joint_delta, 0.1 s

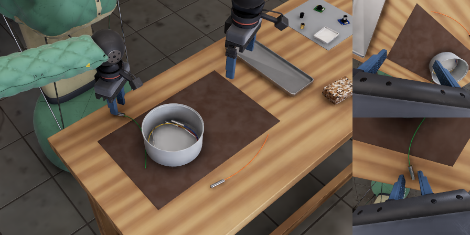R joints 95 49 -101 132 87 -83 55, 560 -141 38, 0 0 -100, 47 -88 0, 31. L joints 103 41 -96 106 100 -90 86, 749 132 178, 0 0 -100, 36 -93 0, 110. Torso joints 463. Camera 1296 -509 922, -51 40 -76, 63 77 -2

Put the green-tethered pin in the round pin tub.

R498500499500498501500500
